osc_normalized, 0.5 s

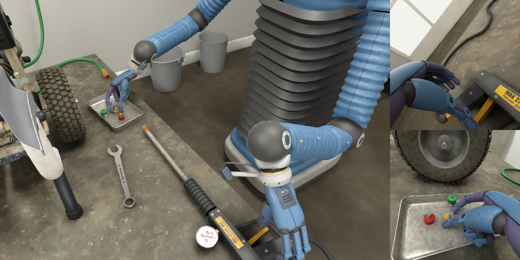R 746 -214 14, 21 46 -86, 91 -42 0, 0, tips 25 52 143, 24 86 142, 6 30 68, -8 29 61. L 638 493 64, 0 0 -100, -15 -99 0, 77, tips 15 4 142, 23 -88 142, 6 -88 142, -10 -88 137. Camera 945 675 676, -38 -64 -67, -86 51 -1

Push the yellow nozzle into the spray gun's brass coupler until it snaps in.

[-0.017, 0.013, 0.126, -0.016, 0.001, 0.000, 1.00, -0.003, 0.009, -0.004, 0.000, 0.000, 0.000, 0.000, 0.000, 0.000, 0.000, 0.000, 0.000, -0.004, -0.003, -0.007, 0.000, 0.000, 0.000, -0.32, 0.000, 0.000, 0.000, 0.000, 0.000, 0.000, 0.000, 0.000, 0.000, 0.000, 0.000, 0.000]
